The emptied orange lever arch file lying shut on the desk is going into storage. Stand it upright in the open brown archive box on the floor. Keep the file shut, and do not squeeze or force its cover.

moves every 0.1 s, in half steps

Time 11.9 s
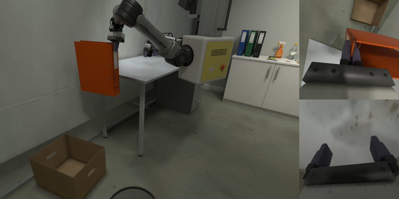C524 R501576658500600500581500558094e581545660 L443547534490594467405501532002e473494472

hold
hold
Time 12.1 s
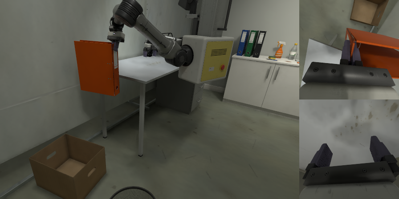C524 R501575659500600500581500558094e581545660 L443547534489594468405500532002e473494472

hold
L497500497
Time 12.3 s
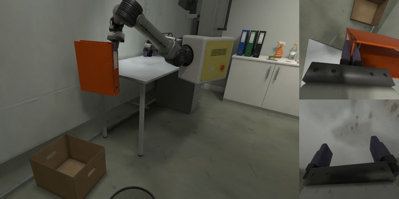C524 R501576659500600500581500558094e581545660 L443547534489594468405501532002e473494472

L481510482
L463522467500502506500
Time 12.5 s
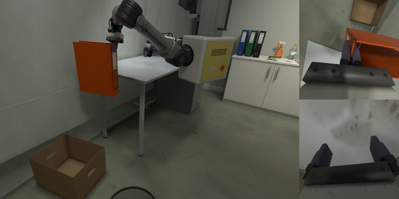C524 R501576659500600500581500558094e581545660 L441549532489594468405500533002e472495470

L446538450
L438552440499502504500
